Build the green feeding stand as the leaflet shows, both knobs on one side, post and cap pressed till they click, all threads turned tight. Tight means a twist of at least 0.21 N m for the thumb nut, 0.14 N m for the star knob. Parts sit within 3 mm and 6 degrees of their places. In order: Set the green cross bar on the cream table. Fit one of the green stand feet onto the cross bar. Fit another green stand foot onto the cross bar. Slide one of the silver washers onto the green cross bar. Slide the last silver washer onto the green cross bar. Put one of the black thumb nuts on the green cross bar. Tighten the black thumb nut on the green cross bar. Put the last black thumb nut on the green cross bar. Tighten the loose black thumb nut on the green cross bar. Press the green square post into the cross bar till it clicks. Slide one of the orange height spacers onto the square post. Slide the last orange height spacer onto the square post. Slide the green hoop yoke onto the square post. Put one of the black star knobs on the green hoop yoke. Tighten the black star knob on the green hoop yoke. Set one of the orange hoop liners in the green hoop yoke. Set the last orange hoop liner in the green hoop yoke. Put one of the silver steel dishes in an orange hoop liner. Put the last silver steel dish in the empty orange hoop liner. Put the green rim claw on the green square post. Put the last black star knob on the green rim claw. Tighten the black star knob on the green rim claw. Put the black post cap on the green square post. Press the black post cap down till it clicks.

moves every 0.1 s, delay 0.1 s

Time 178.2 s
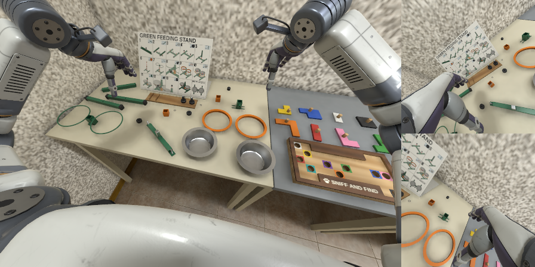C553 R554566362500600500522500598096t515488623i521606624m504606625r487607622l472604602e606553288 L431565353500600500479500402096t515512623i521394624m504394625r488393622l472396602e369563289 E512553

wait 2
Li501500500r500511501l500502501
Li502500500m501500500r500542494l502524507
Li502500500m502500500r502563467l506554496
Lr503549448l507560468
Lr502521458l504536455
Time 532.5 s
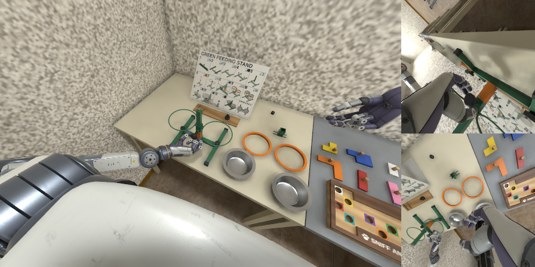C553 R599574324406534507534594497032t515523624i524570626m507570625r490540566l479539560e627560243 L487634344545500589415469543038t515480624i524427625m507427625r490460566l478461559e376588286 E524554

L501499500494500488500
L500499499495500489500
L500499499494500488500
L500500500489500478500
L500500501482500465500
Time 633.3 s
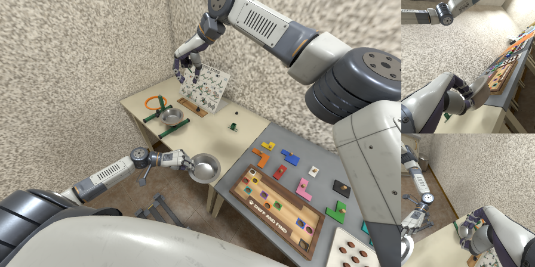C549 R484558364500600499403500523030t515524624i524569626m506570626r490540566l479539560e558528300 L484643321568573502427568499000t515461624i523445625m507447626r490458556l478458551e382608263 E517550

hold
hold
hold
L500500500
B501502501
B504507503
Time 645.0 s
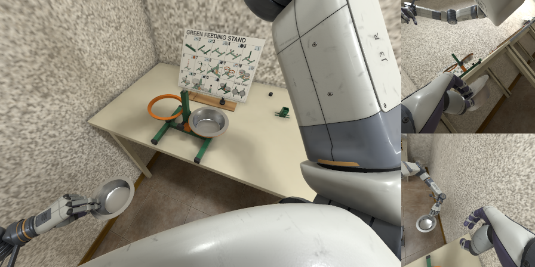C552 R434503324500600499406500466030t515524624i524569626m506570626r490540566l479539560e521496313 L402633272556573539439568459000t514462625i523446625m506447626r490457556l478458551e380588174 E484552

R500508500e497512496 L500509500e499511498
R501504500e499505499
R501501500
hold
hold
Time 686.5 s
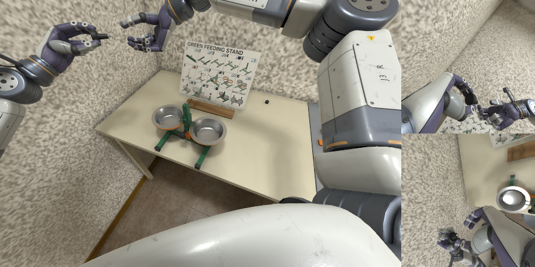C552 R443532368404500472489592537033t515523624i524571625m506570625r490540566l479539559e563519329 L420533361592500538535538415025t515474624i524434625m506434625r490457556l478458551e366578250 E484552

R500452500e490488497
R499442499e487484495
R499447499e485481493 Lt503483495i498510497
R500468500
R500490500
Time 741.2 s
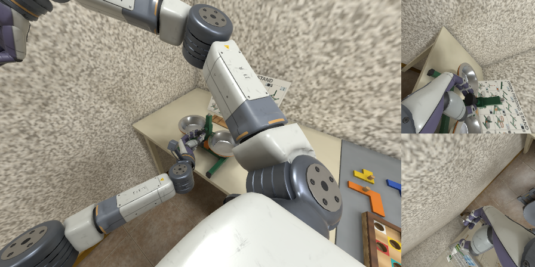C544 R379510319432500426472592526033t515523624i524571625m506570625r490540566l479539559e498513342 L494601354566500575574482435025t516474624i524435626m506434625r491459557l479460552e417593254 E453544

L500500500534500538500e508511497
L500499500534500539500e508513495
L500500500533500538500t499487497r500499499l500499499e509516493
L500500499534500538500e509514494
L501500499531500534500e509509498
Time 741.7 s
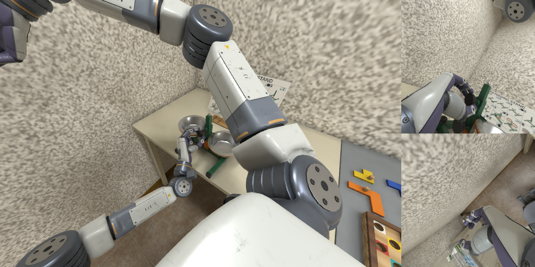C544 R379510319432500426472592526033t515523624i524571625m506570625r490540566l479539559e498514342 L494601354566500575554570453025t515474624i524435626m506434625r490458556l478458551e421600251 E453544

L501500499518500521500
hold
hold
hold
hold
Le499491506
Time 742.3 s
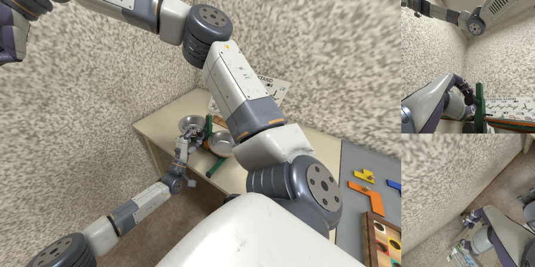C544 R379510319432500426472592526033t515523624i524571625m506570625r490540566l479539559e498513342 L494601354565500576533590471025t515474624i524435626m506433625r490457556l478458551e422601251 E453544

Lt501491498i499506499m500503499e498487509
Lt500497500i500502500m500501500
L500500500500500499500t500501500i500499500m500499500e501503499
Lt500503500i500497500m500497500e502507496
L500500500498500498500t500505500i500495500m500495500
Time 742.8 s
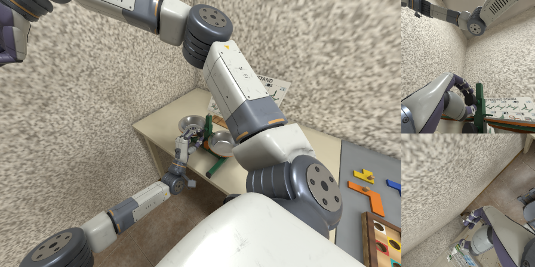C544 R379510319432500426472592526033t515523624i524571625m506570625r490540566l479539559e498514342 L494601354566499576534590471028t515476625i525434626m506432625r490457556l478458551e422599253 E453544

L500500500493500493500t500506500i499492499m500494500r500500503l500502504e501511492
L500500500488500487500t500502500i499494499m500497500r500501504l500501503
L499501500486500484500i499497500r500502507l501502506
L500499500486500483500r500501504l501500503e500504496
L500499500484500480500i500501500r500499503l500500503e492482510
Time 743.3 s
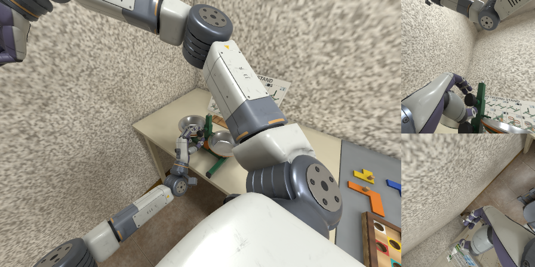C544 R379510319432500426472592526033t515523624i524571625m506570625r490540566l479539559e498513342 L494601354566500575551574456039t515480625i524426626m506427625r490459562l478460556e422604249 E453544

L500500501478500475500r500500502l500500502e489473516
L500502501473500469500r500500502e491480511
L500502500469500465500e493489505
L500501500467500463500r500501501l500500501e494492502
L500501500466500462500r500501501
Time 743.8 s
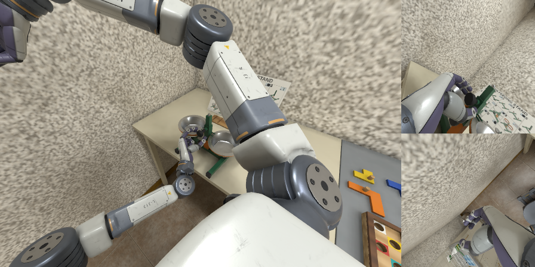C544 R379510319432500426472592526033t515523624i524571625m506570625r490540566l479539559e498513342 L494601354566499576575511435038t515480625i524427626m506427625r490459565l478460558e418595253 E453544

L500501500466500462500r500501501
L500501500466500462500l501501501e491483506
L500501500467500462500e487471510
L500501500466500462500e485465510
L500501499466501462500t500494500i500505500m500505500e484461509
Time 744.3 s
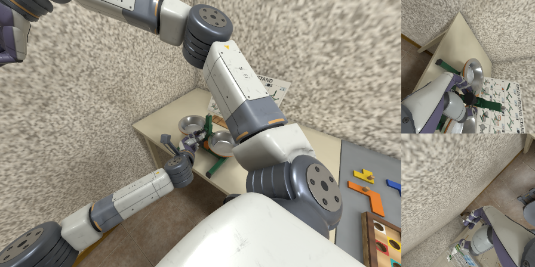C544 R379510319432500426472592526033t515523624i524571625m506570625r490540566l479539559e498514342 L494601354565499576550425457038t515480625i524427626m506427625r490460566l479461560e412584256 E453544

L500501499468500464500
L499501500470500466500t500494500i500506500m500505500
L500500500480501477500t500495500i500506500m500505500
Lt501500500i500501500m500505500
Lm500505500
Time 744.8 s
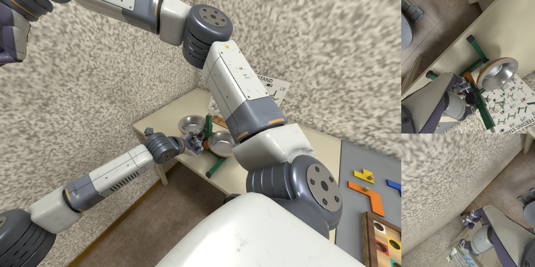C544 R379510319432500426472592526033t515523624i524571625m506570625r490540566l479539559e498514342 L494601354565500576498400501027t513475625i524433626m506434626r490460566l479461560e409577257 E453544

L500501500501500501500t502493498i499504499m500501499
L500501500501500502500t502487497i499507498m500502498r500499498l500500498
L500500500502500502500r500500497l501500497
L500501501510500513500t501490498m500503499r500500497e500491503
L499502501522500526500r500500497l501500497
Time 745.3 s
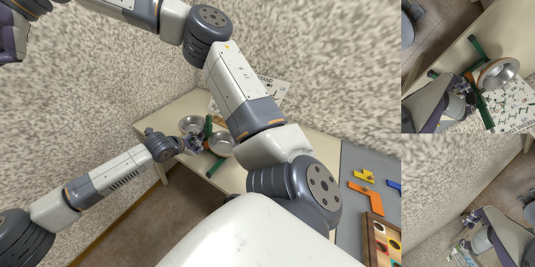C544 R379510319432500426472592526033t515523624i524571625m506570625r490540566l479539559e498514342 L494601354565500576503400498025t514474624i524433626m506434625r490460564l479461558e409575258 E453544

L500501500529500534500t501489498r500500497
L500500500532500537500m500503499r500500497l500500498e509516500
L500499501534500538500t501487497i499507498m500504498r500500497l500500498e513533495
L499499501534499538500i499508498l500500498e516543490
L499499500533499538500t501487497r500499497l500499498e516544486
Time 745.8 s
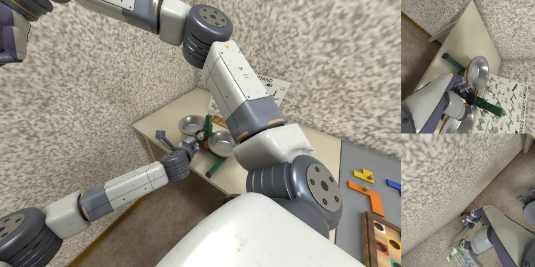C544 R379510319432500426472592526033t515523624i524571625m506570625r490540566l479539559e498514342 L494601354566500575559438448025t515474625i524433625m506435625r490460559l479461554e414585257 E453544

L500499500534499539500e513532489
L499499500534499538500t501487497l500499499e509518494
L499498500534500538500r499499499l500499499e507512496
L500498500534500538500e507511496
L500498500534500538500e508514494
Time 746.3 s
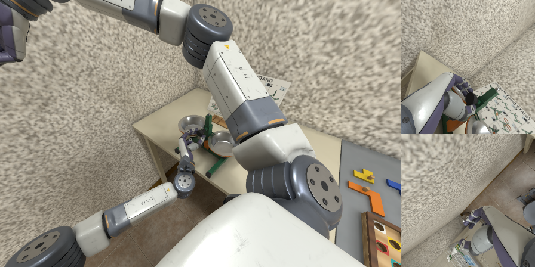C544 R379510319432500426472592526033t515523624i524571625m506570625r490540566l479539559e498513342 L494601355565500576572529438025t514474624i524433625m506435625r490459557l478459552e419596253 E453544

L500498499534500538500r500498499l500499499e509515493
L500499499534500538500e509512495
L501500499525501529500e507506499
L501500499511501513500
hold
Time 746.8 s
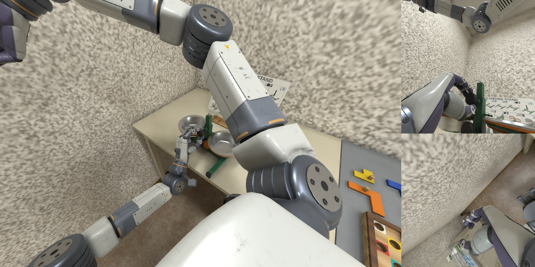C544 R379510319432500426472592526033t515523624i524571625m506570625r490540566l479539559e498513342 L494601354566500575533590471025t514474624i524433625m506435625r490457556l478458551e422601251 E453544

hold
hold
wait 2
L500499500
hold
hold
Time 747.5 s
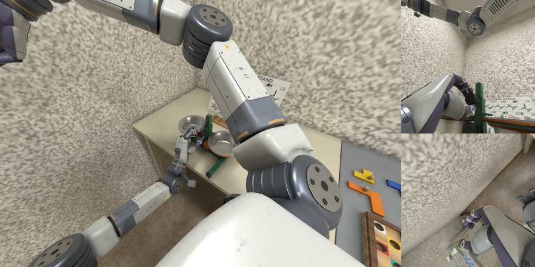C544 R379510319432500426472592526033t515523624i524571625m506570625r490540566l479539559e498514342 L494601354566500575533590471025t514474625i524433625m506435625r490457556l478458551e422601251 E453544

Lt501483496i499509498m500505499
Lt502475492i498513497m500509497l500500501e499495503
Lt503474491i498514496m500510496e497490507
Lt502481494i498510497m500508497e497489507
Lt501494499i500503499m500503499l500500499
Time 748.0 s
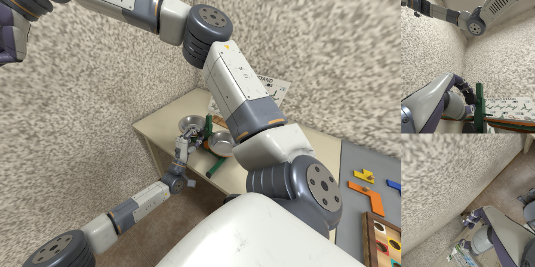C544 R379510319432500426472592526033t515523624i524571625m506570625r490540566l479539559e498514342 L494601354566500575533590471024t513473624i524433626m506435625r490457556l478458551e422598253 E453544

L501499499500500499500t500502500i500499500m500499500
L501499499499500499500t500503500i500496500m500496500
L500499500498500497500t501504500i500495500m500494500
L500500500491500490500t502505500i500494500m500493500r500502503l500500501e499505496
L500501500484500482500t503504500i500497500r500504505l501502505
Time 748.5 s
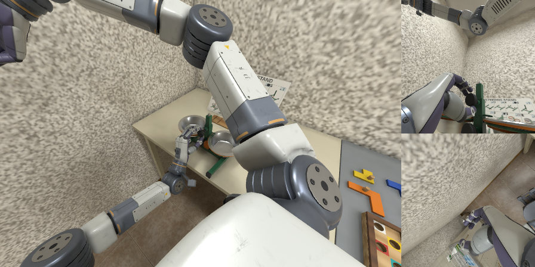C544 R379510319432500426472592526033t515523624i524571625m506570625r490540566l479539559e498514342 L494600354566499575540585466036t513479624i524428626m506429625r490457556l477458551e421599253 E453544

L500500500481500479500t502502500m500498500r500501505l502503505e499509492
L499500500479500475500t501500500r500500503l501502505e494492503
L499500500473499469500t500499500r500500502l500500503e492482510
L500502501468499464500r500500502l500500503e492485507
L500502500465500461500r500500502e494490504
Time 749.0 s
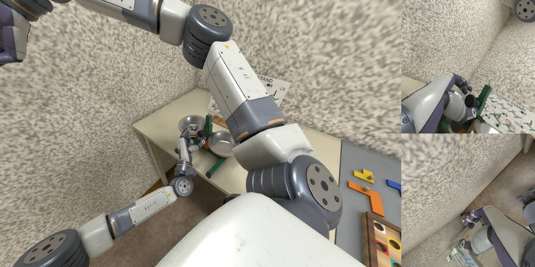C544 R379510319432500426472592526033t515523624i524571625m506570625r490540566l479539559e498514342 L494600354565499576572530438039t515480624i524427626m506427625r490459562l478461558e419596253 E453544

L500501500465500461500r500500502l501500502e494492502
L500501500465500460500r500500502e494490503
L500501500465500460500r500500502
L500501500465500461500e489478507
L500501500465501461500e485464511
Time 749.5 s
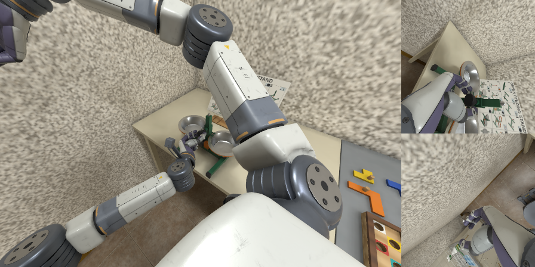C544 R379510319432500426472592526033t515523624i524571625m506570625r490540566l479539559e498514342 L494601354565499576558436449039t515480624i524427626m506427625r490459566l479461560e415589255 E453544

L500501500466500461500e485463509
L500501499466500463500t500495500i499506500m500504500
L500501499468500464500e493489501
L500500500471500467500t500495500i500506500m500504500
L500501500481501478500t500496500i500506500m500504500e498498500
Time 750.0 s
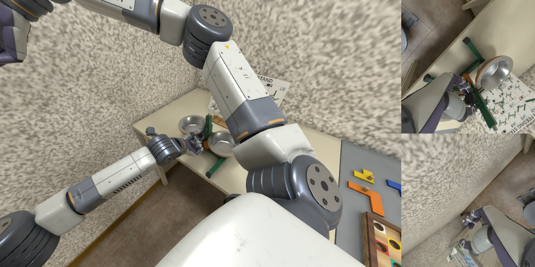C544 R379510319432500426472592526033t515523624i524571625m506570625r490540566l479539559e498514342 L494601354564500577497400503029t515476625i524432626m506431625r490459566l479461560e409579257 E453544

Lt500495500i500501500m500504501e498493501
L500501500t500497499i499503499m500501499e498491502
L500500500t502487497i499507498m500505498r500500498l500500498e498491502
Lt503479494i499512497m499509496r500500497e498493501
Lt503476492i498513496m499511496r500500497l501500497
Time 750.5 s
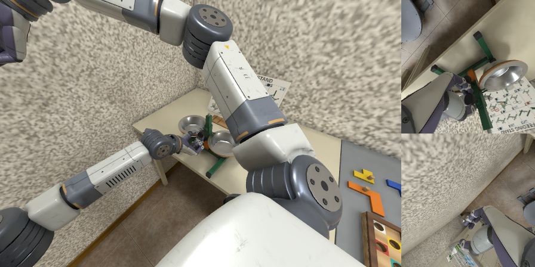C544 R379510319432500426472592526033t515523624i524571625m506570625r490540566l479539559e498514342 L494601354565500576490401509025t515473624i524435626m506432625r490459564l479461558e408575258 E453544

L500500500501500501500t503476492i498514496m499512496r500500497
Lr500500497l501499497
Lm500512496r500500497
Lr500500497l500500498
L500500500500500501500r500499497l500500498e501504499
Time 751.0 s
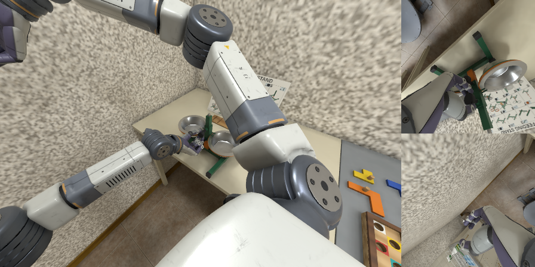C544 R379510319432500426472592526033t515523624i524571625m506570625r490540566l479539559e498514342 L494601354565500576491401508024t515473624i524435626m506432625r490459559l479460554e408574258 E453544

L500500500501500502500e502506499
L500501500511500512500e501500501
L500501500522500526500t502476492r499499498l500499499
L500500500521500525500
L500500500511500513500e501496502
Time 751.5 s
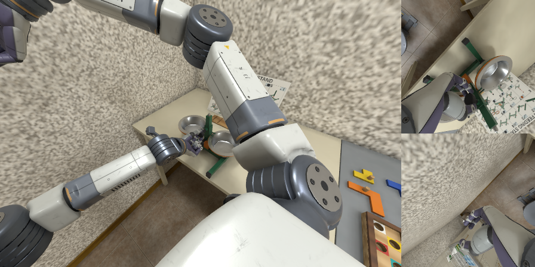C544 R379510319432500426472592526033t515523624i524571625m506570625r490540566l479539559e498514342 L494601354565500576519403484024t516473624i524435626m506433625r490458556l479459552e409574259 E453544

Lr500499499l500499499
hold
hold
hold
L500500500509500510500
L500500500517500519500
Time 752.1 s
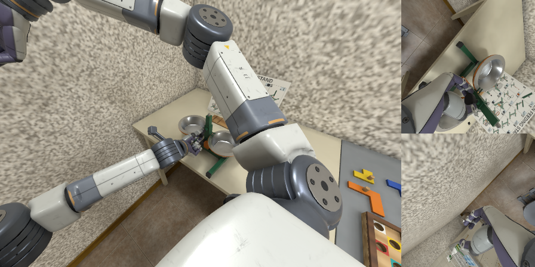C544 R379510319432500426472592526033t515523624i524571625m506570625r490540566l479539559e498514342 L494601354565500576524405480024t516473624i524435626m506433625r490457556l478458551e409573259 E453544

L501500500513500514500
Lt500476492
L500500500
hold
hold
hold
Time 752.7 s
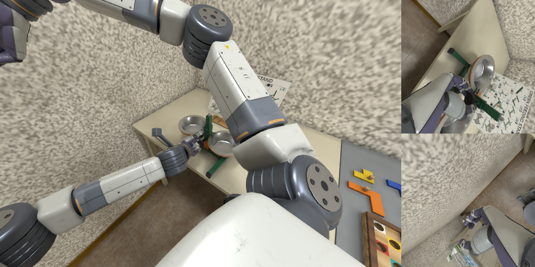C544 R379510319432500426472592526033t515523624i524571625m506570625r490540566l479539559e498514342 L494601354565500576538414467024t516473624i524435626m506433625r490457556l478458551e410574259 E453544

hold
L500501500
Lt499476492
hold
L500501500500500501500
hold
L500501500502500502500
L500501501509500510500e504515497
L500501500516500518500e507522496
L501501500512500514500t498476492
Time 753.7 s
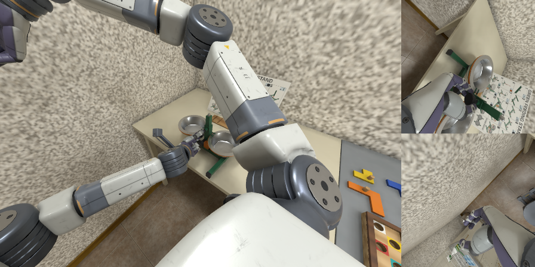C544 R379510319432500426472592526033t515523624i524571625m506570625r490540566l479539559e498514342 L494601354565500576547422459024t517473624i524435626m506434625r490457556l478458551e412579259 E453544

L501501500505499506500
hold
Lt496476492
hold
hold
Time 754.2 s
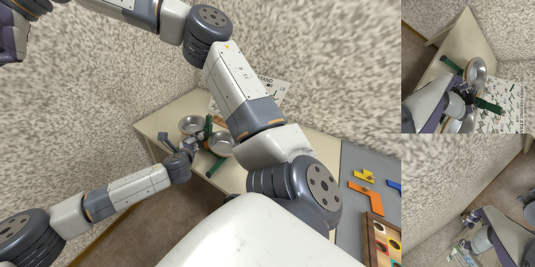C544 R379510319432500426472592526033t515523624i524571625m506570625r490540566l479539559e498514342 L494601354565499576554430454024t517473624i524435626m506434625r490457556l478458551e412580259 E453544

L500501501509501511500t495476492e504512497
L500501501517501520500e507521495
L500501500513500515500
hold
Lt493476492m501509497
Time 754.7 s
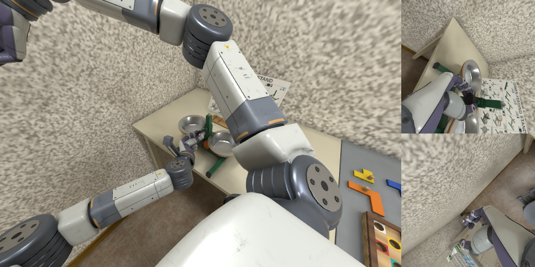C544 R379510319432500426472592526033t515523624i524571625m506570625r490540566l479539559e498513342 L494601354565499576565449443024t518473624i524435626m505434625r490457556l478458551e414585257 E453544

hold
hold
L500500501499500499500t492479493i498511496m501507497
L500500501498500498500t491482494i498510497m501506498
L499501501498500498500t492483495i499509497m501505498
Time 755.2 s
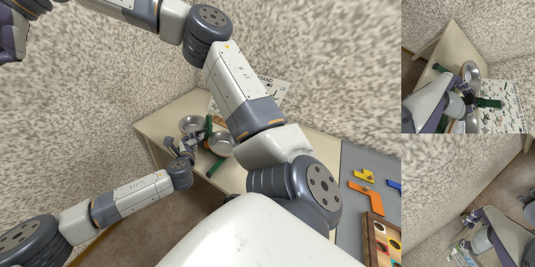C544 R379510319432500426472592526033t515523624i524571625m506570625r490540566l479539559e498513342 L494601355565499576564447444024t517473624i524435626m506434625r490457556l478458551e414585257 E453544

L499501501498500498500t494488497i499507499m500504499
L499501501498499498500t498496499i500502499m500501499
Lt501500500i500499500m500499500
L500501501499500499500t501502500i500496500m500497500
L500500501498500498500t500504500i500494500m500495500
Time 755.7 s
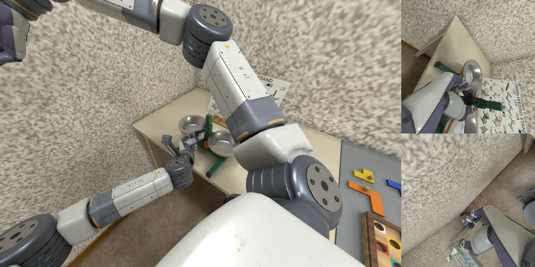C544 R379510319432500426472592526033t515523624i524571625m506570625r490540566l479539559e498513342 L494601355565500576562443446028t518476625i524434626m507433625r490457556l478458551e414585257 E453544

L500500501498500498500t498507499i499490500m500492500r500500503l501502502
L499500499499500498500t498504499i500494499m500496500r500501503l501503503
L493499492t498504500i500495500m500495501r500502507l500502505
L487499484m500497500r500501504
L483500481r500500504e481503485
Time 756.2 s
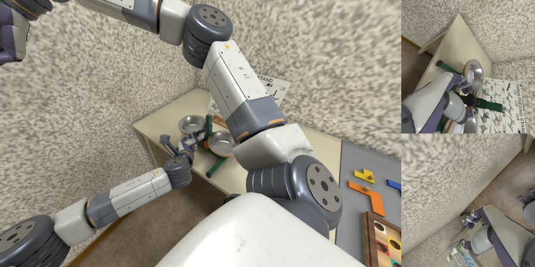C544 R379510319432500426472592526033t515523624i524571625m506570625r490540566l479539559e498513342 L491601352565499576561440448044t516483624i524424625m507424626r490459561l478461555e409584255 E453544

L484500482r500500502l501500502e482503485
L490500489r500500502e489501491
Lr500500502l501500502e496500497
Ll500500502
Lr500501501
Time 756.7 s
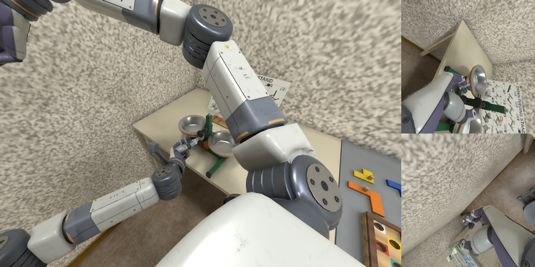C544 R379510319432500426472592526033t515523624i524571625m506570625r490540566l479539559e498514342 L486601346565499576560440448046t515484625i524424626m507423625r490459565l479461558e405585251 E453544

Lr500501501
hold
hold
hold
L505501505t500496500i500503500m500504500
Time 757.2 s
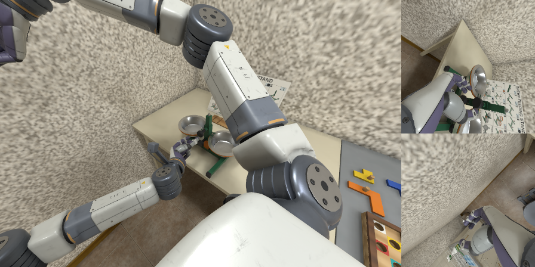C544 R379510319432500426472592526033t515523624i524571625m506570625r490540566l479539559e498514342 L486601346565499576560440448046t515484625i524424626m507423625r490460566l478461560e405585251 E453544

L510501510t500493499i499504499m500503499
L512501512t500497500i500503500m500503500
L511501512500499499500t500492499i500504500m500503500r500500499l500500499
L511501512t500501500i500499500m500499501r499500500l501500500
L510500511501500500500i500499500m500500501r500500501
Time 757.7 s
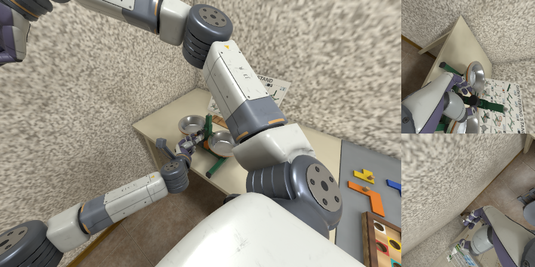C544 R379510319432500426472592526033t515523624i524571625m506570625r490540566l479539559e498514342 L492601353564498576560439448033t515476624i524428625m507427625r490460565l479461559e412586255 E453544

L506500507m500499500r500500501
Lt500496500i500505500m500505500
Lt500496500i500505500m500505500
Lt500496500i500505500m500505500
Lt500496500i500505500m500505500
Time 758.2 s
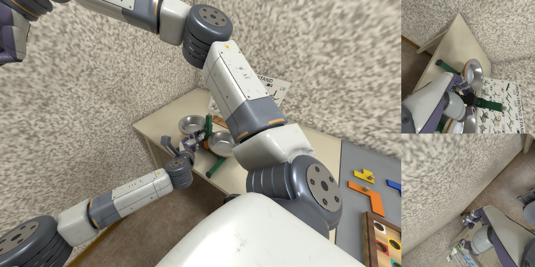C544 R379510319432500426472592526033t515523624i524571625m506570625r490540566l479539559e498514342 L494601354565498576560440447029t515476624i524432625m507431625r490460566l479461560e414585257 E453544

Lt500501500i500505500m500505500
L500500501501500501500i500500499m500506500
Lt500493499i499503499m500502499r500500499
Lt501482496i499507498m499504497r500500497l500500498
Lt501480495i499508498m499505497l500500497
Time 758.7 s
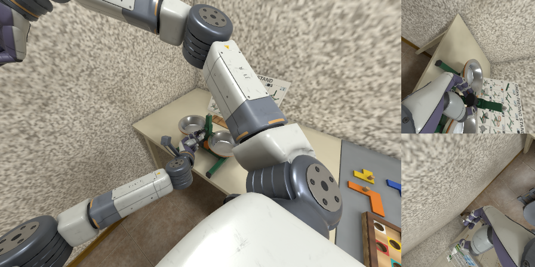C544 R379510319432500426472592526033t515523624i524571625m506570625r490540566l479539559e498514342 L494601354565498576561441447026t515475624i524434625m506435625r490460565l479461559e414585257 E453544

Lm500507497r500500497
Li499510497r500500497l501499497
L500500500501500501500t501482495m500508497r500500497
Lr500500497l501499498
Lt502480494i498511497r500500497l500500498
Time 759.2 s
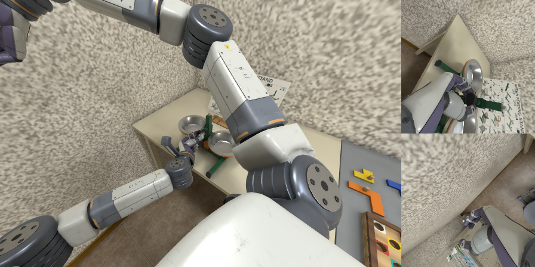C544 R379510319432500426472592526033t515523624i524571625m506570625r490540566l479539559e498514342 L494601354565498576561442446025t515474624i524434625m506435625r490460560l479460555e414586257 E453544

Lt502478494i498512497m499509497l500500498
Lt502476492i498513496m499510496r500499498l500500498
Lr500499498l500499498
Lm500510496
Lt502477493r499499499l500499499
L500500500501500502500
L500500500507500509500e504510497
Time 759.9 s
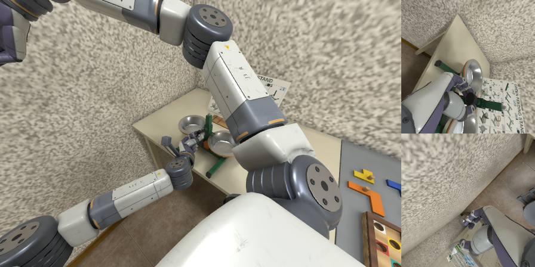C544 R379510319432500426472592526033t515523624i524571625m506570625r490540566l479539559e498514342 L494601354565498576561442446024t516474624i524434625m506435625r490459557l478459551e414585257 E453544

L500500500513500515500r500498499e507520493
L500500500510499511500
L500500500t497476492m500508497
hold
hold
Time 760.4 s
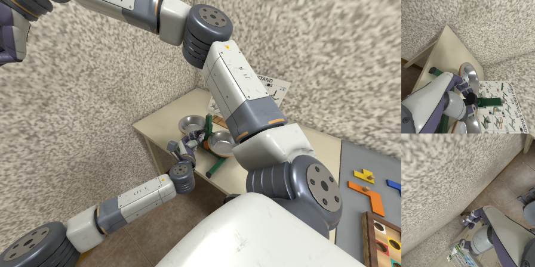C544 R379510319432500426472592526033t515523624i524571625m506570625r490540566l479539559e498514342 L494601354564498576569459440024t519474624i524434625m506437625r490457556l478459551e416591255 E453544

L499500500506500507500e502507497
L499500501510500512500t495476492e505516492
L499500500508500509500
L500500500
Lt493476492m501506498
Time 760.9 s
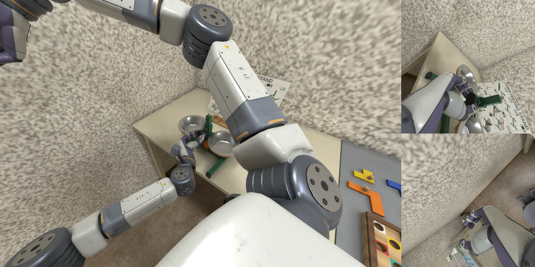C544 R379510319432500426472592526033t515523624i524571625m506570625r490540566l479539559e498514342 L494601354565498576573474437024t520474624i524434625m506437625r490457556l478459551e417595253 E453544

hold
hold
L499500500498500497500t491480494i499511497m500505498
L500500500495500494500t490482495i499510498m500503499
L500500500494500494500t490484495i499509498
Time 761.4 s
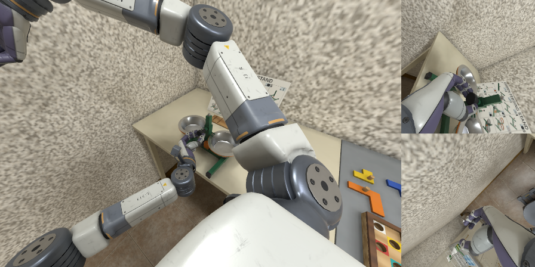C544 R379510319432500426472592526033t515523624i524571625m506570625r490540566l479539559e498514342 L494601354565497576572469438024t518474624i524434625m506437625r490457556l478459551e417595253 E453544

L500500500495500494500t494488497i499507498m500502499
L500500501497500496500t501496499i499503499m500502499
L500500501498501498500t504501500i500499500m500500499
L500500500499501499500t504503500i500497500m500498500
L500500500499500499500t503505500i500495500m500495500
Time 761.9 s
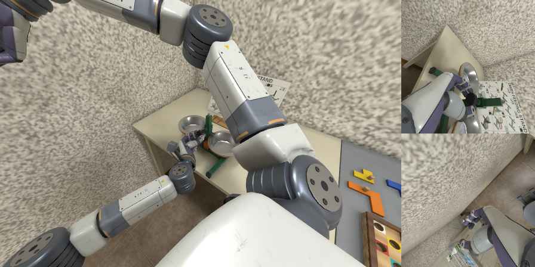C544 R379510319432500426472592526033t515523624i524571625m506570625r490540566l479539559e498514342 L493602354565498576569459440028t516476624i524433626m506435625r490457556l478459551e417594253 E453544

L500500500499500499500t500508500i500491500m500489500r500502504l500500503
L500500500499500498500t498505500i500494500m500491500r500501504l500501503
L500500500499500498500t498502500m500495500r500502507l501502506
L499500499499500499500t498501500i499499500m500498500
L493500492r500501505l500500503e492503493
